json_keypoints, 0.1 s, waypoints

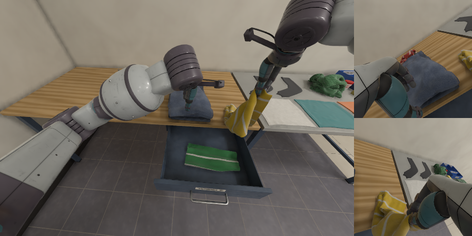R 680 -286 1075, 0 0 -100, 77 -63 0, 0, tips 19 48 154, 30 61 154, 6 64 154. L 670 -6 1002, 14 0 -99, -99 1 -14, 50, tips 21 -22 153, 30 -93 155, 6 -93 155. Base. Head 5 45. Camera 235 7 1328, 70 6 -71, 9 -100 0
{"right": {"points": [679.6, -285.9, 1195.4, 672.0, -279.2, 1075.4, 687.5, -291.9, 1075.4], "thumb": [18.7, 48.1, 154.1], "index": [29.7, 60.8, 154.3], "middle": [5.9, 63.6, 154.1]}, "left": {"points": [653.3, -5.5, 1121.0, 634.7, -5.0, 997.4, 704.5, -6.0, 1007.0], "thumb": [21.3, -22.3, 153.2], "index": [30.2, -92.7, 154.9], "middle": [5.7, -93.4, 154.9]}, "base": [0.0, 0.0, 0.000], "head": [0.087, 0.785]}

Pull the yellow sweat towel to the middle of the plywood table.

{"right": {"points": [680.2, -287.2, 1196.0, 672.5, -280.5, 1076.0, 688.0, -293.1, 1076.0], "thumb": [25.0, 82.3, 139.7], "index": [28.0, 41.6, 146.0], "middle": [6.6, 54.2, 149.7]}, "left": {"points": [654.2, -5.9, 1120.4, 635.2, -5.2, 996.9, 704.8, -6.1, 1006.1], "thumb": [21.5, -23.0, 153.5], "index": [30.2, -92.6, 154.9], "middle": [5.8, -92.7, 154.8]}, "base": [-0.6, -0.3, 0.000]}
